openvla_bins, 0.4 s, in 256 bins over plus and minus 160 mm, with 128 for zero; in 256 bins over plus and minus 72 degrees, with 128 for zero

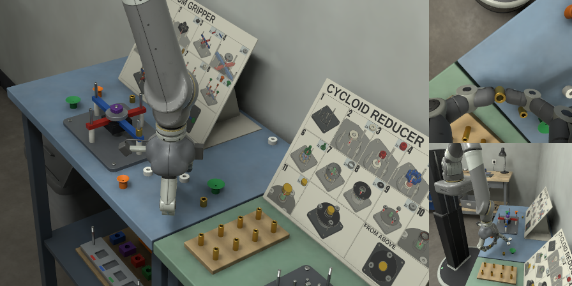R -93 123 1471, -5 80 59, 3 -59 81, 10, tips 0 -19 157, 30 114 165, 0 15 159, -30 115 165. Camera 962, 5 -83 -55

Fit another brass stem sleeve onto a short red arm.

117 57 144 128 126 127 0 128 128 128 128 120 133 128 127 128 128 122 131
